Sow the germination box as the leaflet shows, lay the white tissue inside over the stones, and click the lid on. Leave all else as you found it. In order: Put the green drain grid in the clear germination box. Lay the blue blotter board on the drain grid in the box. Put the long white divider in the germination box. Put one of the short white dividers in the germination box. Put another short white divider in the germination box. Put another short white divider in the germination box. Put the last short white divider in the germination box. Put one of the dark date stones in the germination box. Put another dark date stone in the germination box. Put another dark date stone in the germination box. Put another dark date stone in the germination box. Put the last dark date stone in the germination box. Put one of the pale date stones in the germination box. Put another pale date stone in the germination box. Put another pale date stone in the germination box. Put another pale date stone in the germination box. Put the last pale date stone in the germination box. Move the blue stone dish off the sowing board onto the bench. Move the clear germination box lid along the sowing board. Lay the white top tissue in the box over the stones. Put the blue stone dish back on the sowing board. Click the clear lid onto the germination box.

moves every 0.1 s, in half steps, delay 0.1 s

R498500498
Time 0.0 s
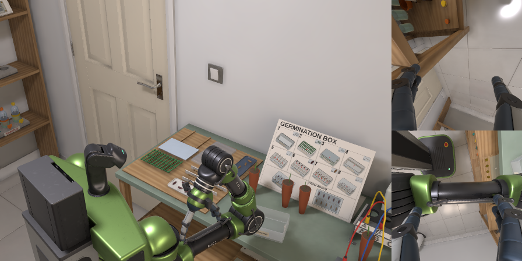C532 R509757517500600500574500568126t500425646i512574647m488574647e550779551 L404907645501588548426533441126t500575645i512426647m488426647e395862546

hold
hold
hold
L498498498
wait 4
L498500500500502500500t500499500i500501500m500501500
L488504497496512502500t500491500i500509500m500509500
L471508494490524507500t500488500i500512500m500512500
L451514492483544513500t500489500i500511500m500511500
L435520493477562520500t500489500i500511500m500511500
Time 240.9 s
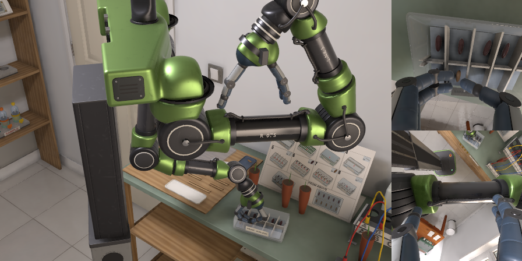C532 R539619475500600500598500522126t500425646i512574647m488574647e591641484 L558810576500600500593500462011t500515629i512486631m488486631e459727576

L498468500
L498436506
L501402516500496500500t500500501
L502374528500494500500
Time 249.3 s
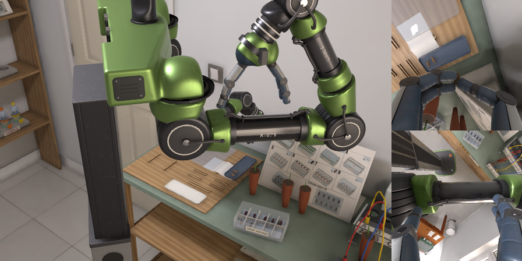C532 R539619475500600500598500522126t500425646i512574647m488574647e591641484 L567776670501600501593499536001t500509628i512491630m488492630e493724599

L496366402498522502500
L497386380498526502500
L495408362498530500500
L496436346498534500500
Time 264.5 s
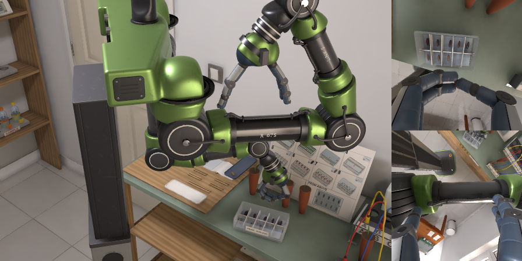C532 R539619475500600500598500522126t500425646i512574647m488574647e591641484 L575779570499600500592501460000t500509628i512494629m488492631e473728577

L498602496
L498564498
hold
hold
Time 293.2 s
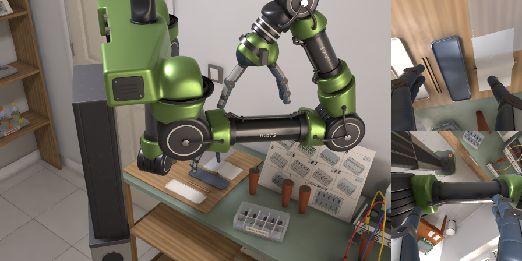C532 R539619475500600500598500522126t500425646i512574647m488574647e591641484 L516798655501600497587500549124t500571646i512430647m488430647e470728567

L509494539504610496500i500498500
L509494537504610496500
L509494537502610496500
L511494537502608498500
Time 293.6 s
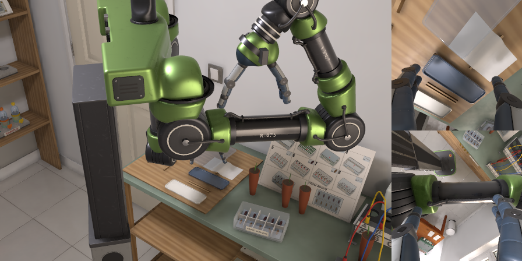C532 R539619475500600500598500522126t500425646i512574647m488574647e591641484 L518797662502600498599498489126t500575645i512426647m488426646e475728581

L511494537502608498500
L511496535502608498500
L511496535502608498500
L511494535506606500500
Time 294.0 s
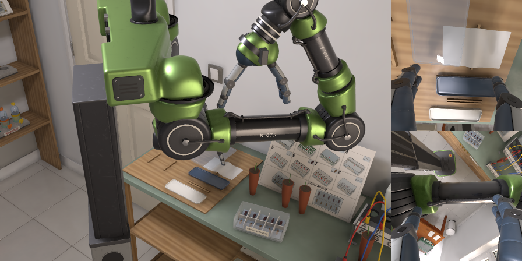C532 R539619475500600500598500522126t500425646i512574647m488574647e591641484 L520797668502600499574498433126t500575645i512426647m488426646e480726597

L511494533520602500500
L510494531534598499500
L508494527540600499500
L508494529538606501500
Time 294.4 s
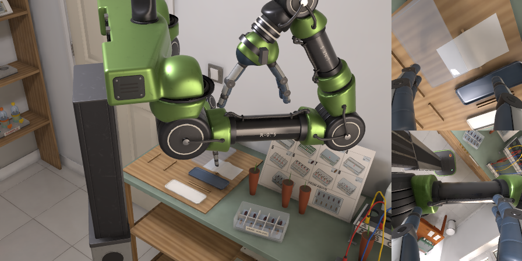C532 R539619475500600500598500522126t500425646i512574647m488574647e591641484 L522797675505599513517512402126t500575645i512426647m488426646e485723606

L508494531531614506500
L509496533519618511500
L511496535505620518500
L513494537492618525500
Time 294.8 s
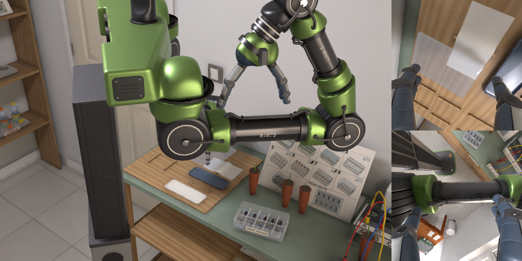C532 R539619475500600500598500522126t500425646i512574647m488574647e591641484 L523796680512597521461524411126t500575645i512426647m488426646e487723606

L513494539478612530500
L513494539470606532500
L511492537476604526500
L511492533487606515500
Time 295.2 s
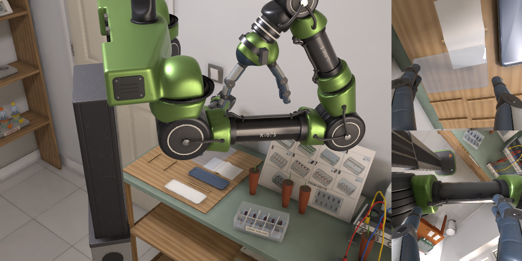C532 R539619475500600500598500522126t500425646i512574647m488574647e591641484 L526796687505600504413506451126t500575645i512426647m488426646e496716619

L508492531496606506500
L508494531502608502500
L509494533504608500500
L509494533504606500500
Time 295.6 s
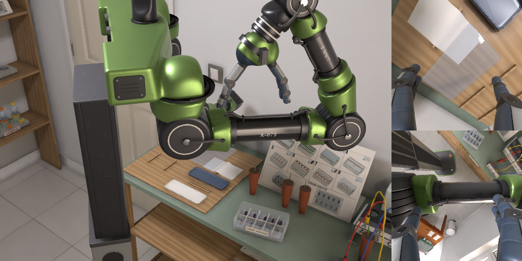C532 R539619475500600500598500522126t500425646i512574647m488574647e591641484 L527795693501600499401501510126t500575645i512426647m488426646e501713622

L508496529502594500500
L508496523502578500500
L505498514502550500500
hold
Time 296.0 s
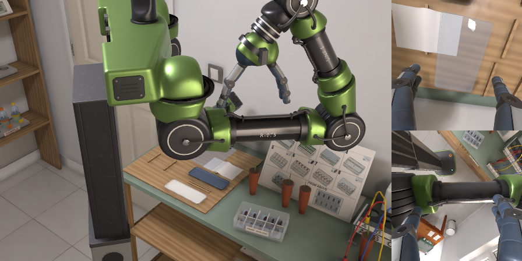C532 R539619475500600500598500522126t500425646i512574647m488574647e591641484 L529795698500600499419501558126t500575645i512426647m488426646e499716617

hold
hold
hold
hold
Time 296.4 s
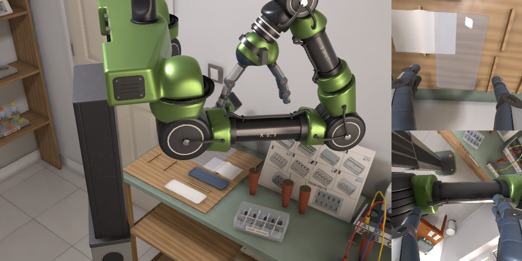C532 R539619475500600500598500522126t500425646i512574647m488574647e591641484 L529795698500600500423501564126t500575645i512426647m488426646e498717616

hold
hold
L498496496
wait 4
L498522498
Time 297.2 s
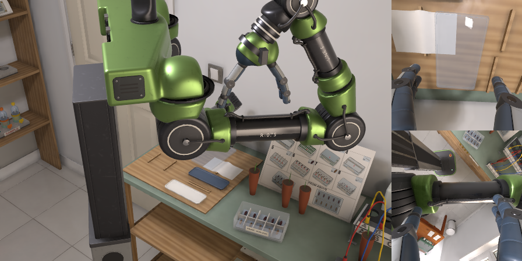C532 R539619475500600500598500522126t500425646i512574647m488574647e591641484 L529795698500600500423501564126t500575645i512426647m488426646e498717616

L498546498
L496570500
L496580502
L498572500
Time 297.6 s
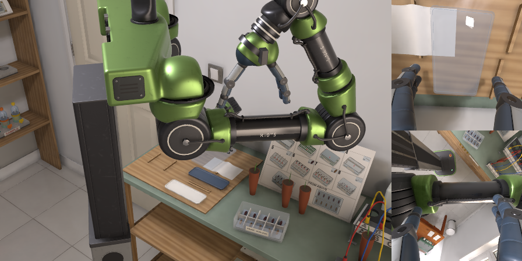C532 R539619475500600500598500522126t500425646i512574647m488574647e591641484 L529804698500600499423500564126t500575645i512426647m488426646e500714620

L498554498
L498530496
hold
hold
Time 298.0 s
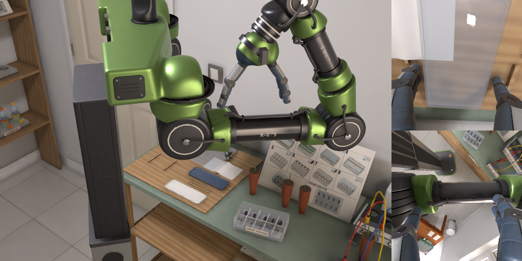C532 R539619475500600500598500522126t500425646i512574647m488574647e591641484 L529812698500600499423501564126t500575645i512426647m488426646e503711624

hold
hold
L498498498500498500500t500499500
hold
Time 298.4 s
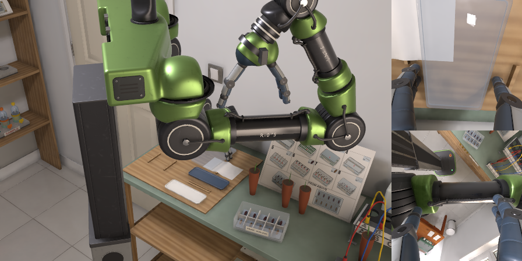C532 R539619475500600500598500522126t500425646i512574647m488574647e591641484 L529812698500600500423500564126t500576645i512426647m488426646e503710625

hold
hold
Lt500494500i500508500m500506500
Li500510500
Li500504500
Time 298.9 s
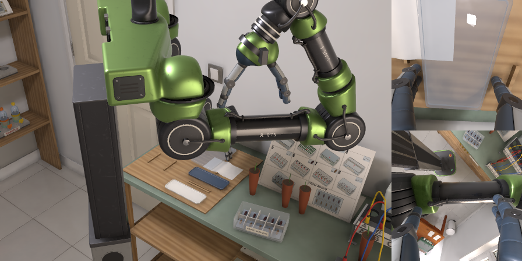C532 R539619475500600500598500522126t500425646i512574647m488574647e591641484 L529812698500600500422500563122t500571645i512432647m488431647e503710625

Lt500500501i500498499m500505500
Lt500493502i500504501m500504501
Lt500486504i500510503m500510503
Lt500479504i500515503m500513503
Lm500515503
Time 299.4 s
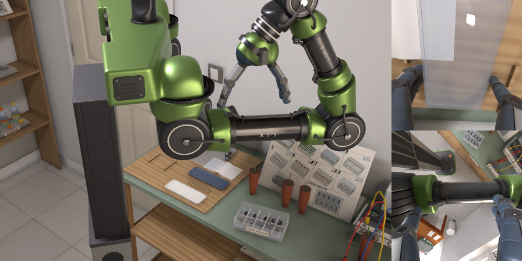C532 R539619475500600500598500522126t500425646i512574647m488574647e591641484 L529812698500600500422500563119t500569646i512432647m488433647e503710625

Li500515503m500515503
hold
L500492496
L500478496
L494456496500498500500
L486430497500492500500
L455428489500472500500
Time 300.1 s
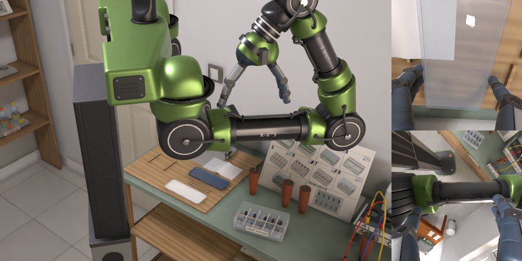C532 R539619475500600500598500522126t500425646i512574647m488574647e591641484 L529808698500600500422500562118t500568646i512433647m488433647e501714621

L412448481500444500500
L373476472500418500500
L351494469500402500500
L345502468500396500500
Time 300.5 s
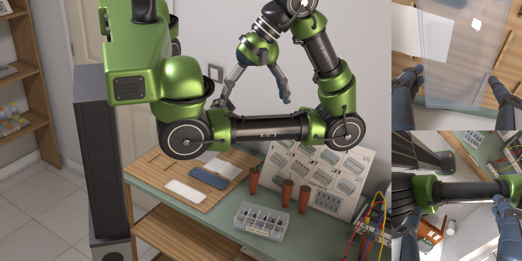C532 R539619475500600500598500522126t500425646i512574647m488574647e591641484 L518800696500600500409500541118t500568646i512433647m488433647e494718616

L343504468498394500500
L341506466498392502500
L341504466498392502500
L347504468498396502500
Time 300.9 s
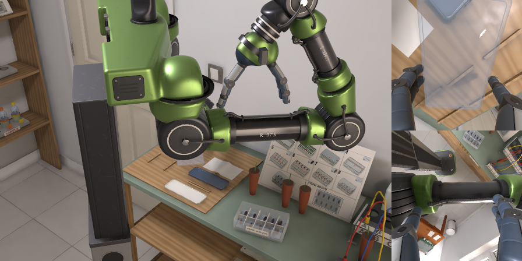C532 R539619475500600500598500522126t500425646i512574647m488574647e591641484 L489801691501600500403501474118t500568646i512433647m488433647e483720615

L357504469498404502500
L378504473498420502500
L406502477498438502500
L439500485500460502500
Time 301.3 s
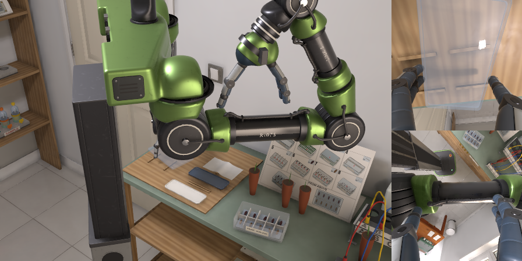C532 R539619475500600500598500522126t500425646i512574647m488574647e591641484 L468802686500600500426500432118t500568646i512433647m488433647e476720616

hold
L488498497500492500500
hold
L498498498
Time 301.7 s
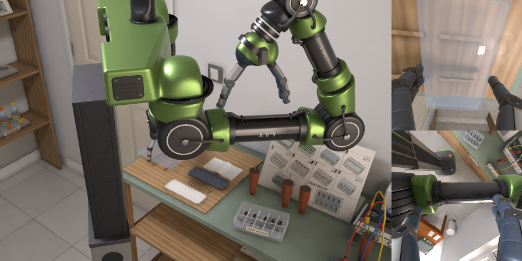C532 R539619475500600500598500522126t500425646i512574647m488574647e591641484 L461802685500600500440500420118t500568646i512433647m488433647e473720617

hold
L498502498
L498518498
L498536498498500498500
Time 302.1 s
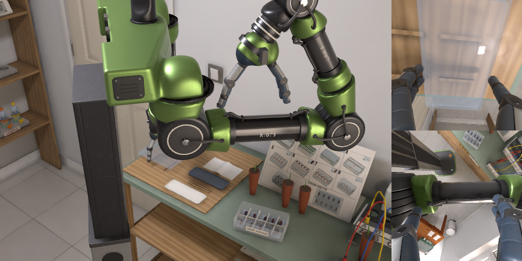C532 R539619475500600500598500522126t500425646i512574647m488574647e591641484 L461803685500600500440500420118t500568646i512433647m488433647e473720617

L498546498
L498544498m500516503
L498530498
hold
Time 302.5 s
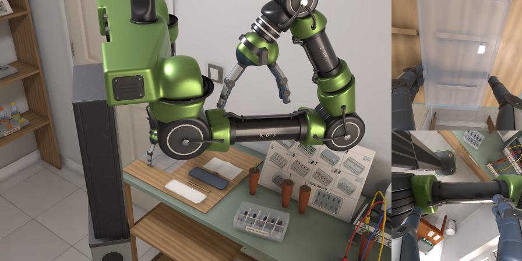C532 R539619475500600500598500522126t500425646i512574647m488574647e591641484 L461810685501600498440499420118t500568646i512433647m488433647e473718621

hold
hold
hold
hold
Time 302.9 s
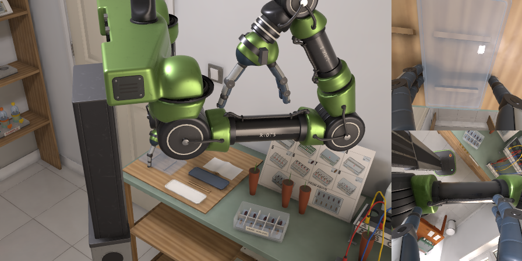C532 R539619475500600500598500522126t500425646i512574647m488574647e591641484 L461811685501600499440499420118t500568646i512433647m488433647e473717622

Lt500491502i500507502m500508502
Lt500499500i500500501m500500501
Lt500501500i500498500m500498500
Lt500503500i500498500m500497500
Lt500504501i500497500m500497500
Li500497500m500497500
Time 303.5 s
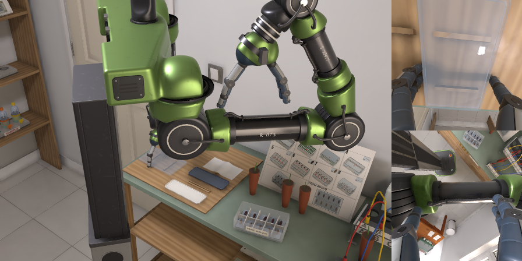C532 R539619475500600500598500522126t500425646i512574647m488574647e591641484 L461811685501600499440499420123t500570645i512430647m488430647e473717622

Lt500502500i500497500m500497500
Lt500502500
L498486498
L498462498
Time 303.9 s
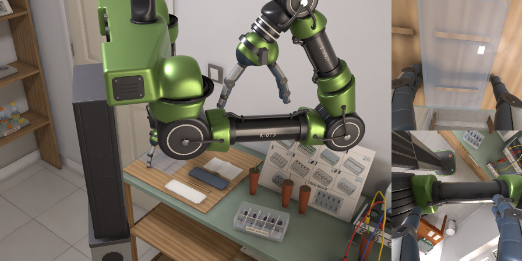C532 R539619475500600500598500522126t500425646i512574647m488574647e591641484 L461811685501600499440499420126t500575646i512426647m488426646e473717622

L498440498502502500500
L498428496504502500500
L500438496506502500500t500500499
L500460494504502500500
